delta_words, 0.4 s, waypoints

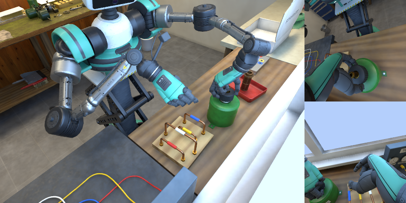R 104 447 484, 65 71 25, 36 0 -93, 17, tips 15 24 124, 15 70 125, 6 44 74, -10 40 66, -21 39 59. L 265 545 595, 25 97 -7, 94 -26 -23, 53, tips 16 -11 124, 24 -80 125, 6 -79 126, -10 -43 56, -22 -42 51. Base. Camera 1544, -4 69 72, 100 6 0

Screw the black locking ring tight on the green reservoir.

R right 0 close 1t500500500i500500500m500500500r500500500l500500500 L up 1 away 1 cw 22 close 15t500475496i499511499m500512498r500500500l500500500 B500500500
